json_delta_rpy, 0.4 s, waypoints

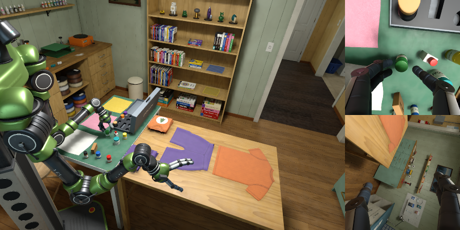R 624 -416 1120, 91 -27 -31, 38 26 89, 126, tips 0 -75 146, 12 74 147, -12 74 147. L 388 351 860, 0 0 -100, 71 -70 0, 42, tips 0 30 145, 12 -29 147, -12 -29 146. Base. Camera 274 -916 1895, 38 72 -58, 90 -43 6

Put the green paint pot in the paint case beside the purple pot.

{"right": {"position": {"x": -0.2, "y": -0.3, "z": 0.0}}, "left": {"position": {"x": -0.1, "y": -0.1, "z": -10.5}, "rotation": {"roll": -0.2, "pitch": 0.0, "yaw": -0.2}, "thumb": {"thumb_x": 0.0, "thumb_y": -0.4, "thumb_z": -0.1}, "index": {"index_x": 0.0, "index_y": 0.3, "index_z": -0.1}, "middle": {"middle_x": 0.0, "middle_y": 0.7, "middle_z": -0.1}}}
